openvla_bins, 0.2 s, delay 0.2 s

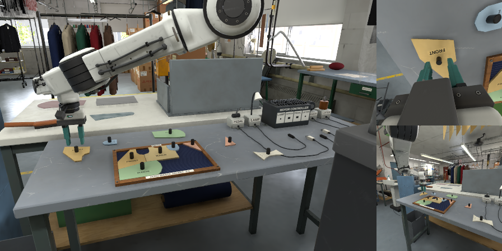R -434 60 976, 0 94 33, 97 -8 23, 38. Base. Camera 1295, 1 -94 -33

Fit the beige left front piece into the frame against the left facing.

128 137 130 128 128 128 104 128 128 128
